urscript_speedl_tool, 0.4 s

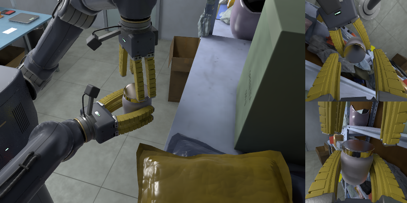R -20 439 501, 76 5 64, 64 0 -77, 74. L -28 374 499, 0 100 0, -44 0 90, 89. Camera 1888, 2 65 76, 100 -3 0

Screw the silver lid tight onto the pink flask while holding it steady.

speedl(in_tool([0.057, 0.042, -0.041, -0.09, 0.00, 0.01]), a=5) # right
rq_move(106) # right
speedl(in_tool([-0.073, 0.204, -0.039, 0.00, 0.00, 0.00]), a=5) # left
rq_move(49) # left
